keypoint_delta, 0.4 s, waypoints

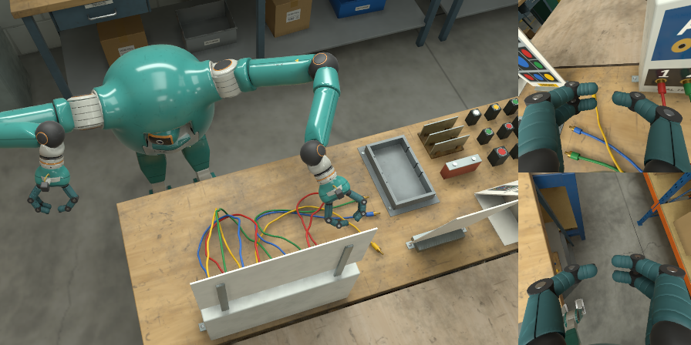R -571 1291 612, -13 82 -56, -98 -18 -5, 18, tips 0 -18 129, 12 17 131, -12 17 130. L 272 1330 597, 51 58 -64, -86 30 -41, 18, tips 0 18 129, 12 -16 131, -12 -17 131. Base. Camera 2390, 0 87 50, 100 0 0

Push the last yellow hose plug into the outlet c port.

R500500500504501500496499499t500500500i500500500m500500500 L571597476506498501511500513t500500501i500500500m500500501 B500500500
